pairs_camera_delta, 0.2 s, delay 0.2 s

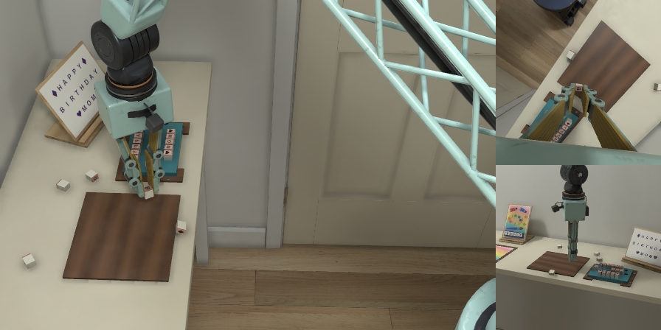R -205 34 1336, -1 73 69, -89 31 -34, 17. Base. Camera 1035, 1 -71 -70

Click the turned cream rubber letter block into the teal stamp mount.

position x=-3 y=-72 z=+75 rotation rx=+1.0 ry=+8.7 rz=+9.1 grip=-8 | base forward=+0 left=+0 turn_left=+0.0
